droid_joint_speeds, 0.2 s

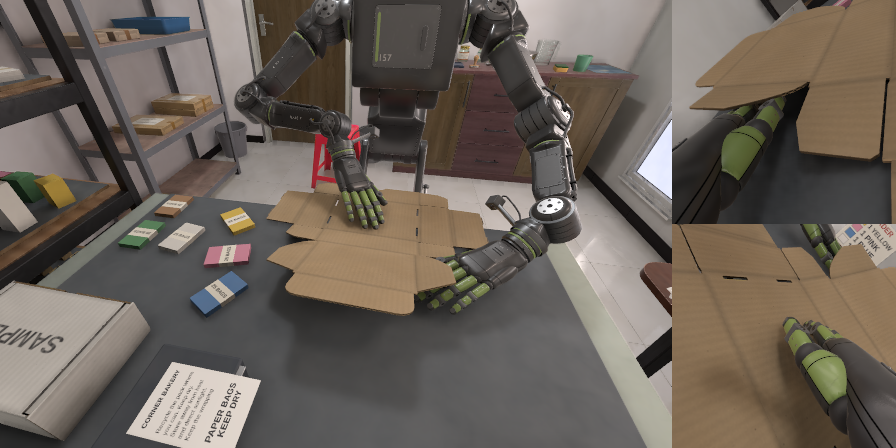R joints 39 40 -71 117 25 -59 41, 411 -64 -11, 4 2 -100, 82 58 5, 33, tips 55 104 74, 27 145 94, 4 159 95, -18 148 93, -40 123 85. L joints 51 24 -50 42 108 -46 -75, 643 154 -21, 19 -29 -94, -53 77 -35, 30, tips 56 -103 75, 27 -143 97, 5 -153 102, -18 -145 97, -40 -123 86. Torso joints 380. Base. Camera 1048 18 437, -78 -17 -61, -21 98 -1

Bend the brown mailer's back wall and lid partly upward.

[0.00, 0.00, 0.00, 0.00, 0.00, 0.00, 0.00, 0.81, 0.000, 0.000, 0.000, 0.000, 0.000, 0.000, 0.001, -0.009, 0.011, 0.000, -0.001, 0.007, 0.000, 0.000, 0.000, 0.00, 0.00, 0.00, 0.01, 0.00, 0.00, 0.00, 0.69, -0.005, 0.000, 0.000, -0.005, -0.004, -0.008, 0.000, 0.000, 0.000, 0.000, 0.000, 0.000, 0.000, 0.000, 0.000, 0.000, 0.000, 0.000, 0.00]
